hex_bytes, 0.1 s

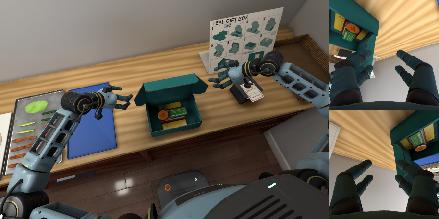R 223 597 437, -60 74 30, -48 -4 -88, 49, tips 19 -33 132, 19 33 131, -19 33 131, -19 -33 131. L -192 599 344, 42 74 53, -81 4 58, 49, tips 19 33 131, 19 -33 131, -19 -32 131, -19 34 131. Base. Camera 1681, -2 91 42, 100 2 0

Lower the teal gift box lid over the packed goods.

81A7CB8727C57DD7C28F880080080080080080080080080080080080081D83787683A7CD8488EB800800800800800800800800800800800800800800800
